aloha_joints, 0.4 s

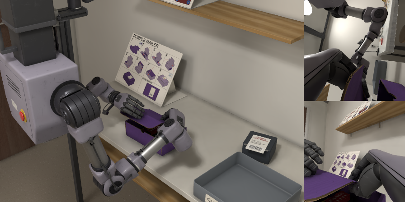R joints 9 -2 107 72 -68 -25, 510 -20 907, 4 84 -54, 70 36 61, 5, tips 9 26 124, 20 44 123, 5 48 125, -11 49 121, -28 49 109. L joints 0 6 121 92 -81 -102, 420 33 928, 51 -75 -43, 48 66 -58, 0, tips 14 -46 122, 21 -57 125, 5 -56 126, -12 -56 122, -30 -57 109. Torso joints 561. Base. Camera -407 -1243 1872, 50 71 -50, 81 -58 -2
[-0.001, 0.106, 2.119, 1.607, -1.412, -1.785, 0.00, 0.014, -0.046, 0.122, 0.021, -0.057, 0.125, 0.005, -0.056, 0.126, -0.012, -0.056, 0.122, -0.030, -0.057, 0.109, 0.154, -0.043, 1.865, 1.255, -1.193, -0.439, 0.06, 0.009, 0.026, 0.124, 0.020, 0.044, 0.123, 0.005, 0.048, 0.125, -0.011, 0.049, 0.121, -0.028, 0.049, 0.109, 0.561, 0.000, 0.000, 0.000]

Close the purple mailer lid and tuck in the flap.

[-0.022, 0.107, 1.944, 1.706, -1.353, -2.278, 0.11, 0.016, -0.029, 0.126, 0.021, -0.056, 0.125, 0.005, -0.056, 0.126, -0.011, -0.056, 0.122, -0.030, -0.057, 0.109, 0.158, -0.036, 1.870, 1.247, -1.219, -0.437, 0.00, 0.016, 0.052, 0.116, 0.020, 0.039, 0.121, 0.005, 0.034, 0.116, -0.011, 0.047, 0.120, -0.028, 0.047, 0.108, 0.561, 0.000, 0.000, 0.000]
